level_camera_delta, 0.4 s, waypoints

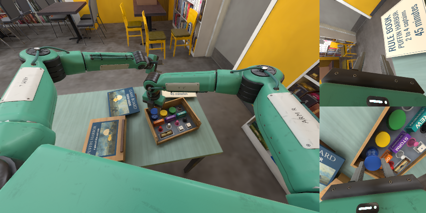R -31 541 401, 0 100 -1, 92 0 -39, 46. L 8 446 691, 56 59 58, -22 79 -58, 41. Base. Camera 639, 0 78 62, 100 0 0

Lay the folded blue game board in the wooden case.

R498530504500500500495 L450477546528515486500 B500500500
